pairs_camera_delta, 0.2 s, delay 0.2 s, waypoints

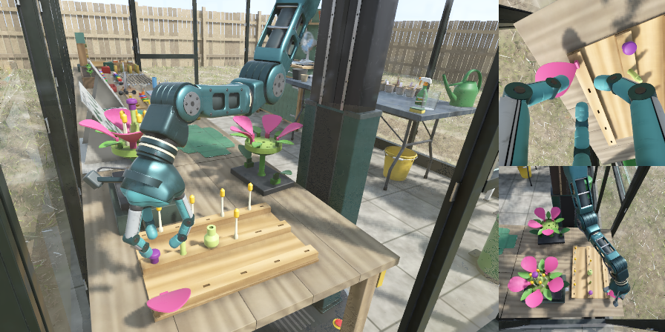R -162 131 537, -6 91 42, 41 -36 84, 37, tips 0 -27 153, 23 13 153, -24 14 153. Base. Camera 509, 4 -91 -41

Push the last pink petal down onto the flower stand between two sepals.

position x=-2 y=+33 z=+15 rotation rx=+0.1 ry=-0.3 rz=+0.0 grip=+1 thumb thumb_x=+0 thumb_y=+0 thumb_z=+0 index index_x=+0 index_y=+0 index_z=+0 middle middle_x=+0 middle_y=+1 middle_z=+0 | base forward=+1 left=+0 turn_left=-0.1
